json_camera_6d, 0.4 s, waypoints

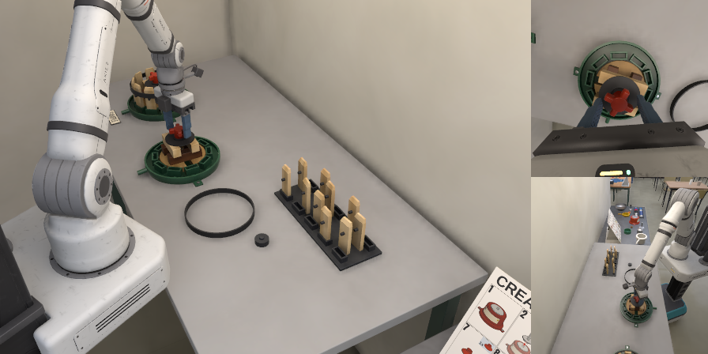R -243 -134 1496, 2 80 59, 76 37 -53, 62. Base. Camera 896, -2 -80 -60
{"arm": {"position": [-0.243, -0.134, 1.496], "rotation": [0.647, -0.466, 0.603, 0.762, 0.370, -0.531], "gripper": 0.062}, "base": [0.000, 0.000, 0.000]}

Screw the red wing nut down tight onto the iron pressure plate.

{"arm": {"position": [-0.243, -0.136, 1.497], "rotation": [0.512, -0.521, 0.683, 0.859, 0.288, -0.424], "gripper": 0.062}, "base": [0.000, 0.000, 0.000]}
